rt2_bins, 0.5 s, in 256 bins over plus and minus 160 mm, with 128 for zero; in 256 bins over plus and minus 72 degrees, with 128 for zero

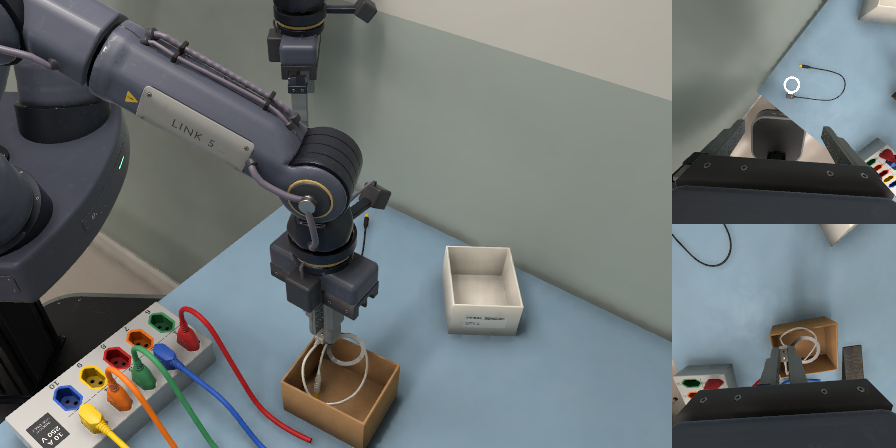R 561 -348 99, 0 0 -100, 83 -55 0, 11. L 514 -12 189, 0 0 -100, 0 -100 0, 110. Camera 596 -797 670, -3 74 -67, 100 4 -1

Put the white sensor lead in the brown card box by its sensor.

0 139 111 104 128 127 71 255 128 128 128 128 128 128 0
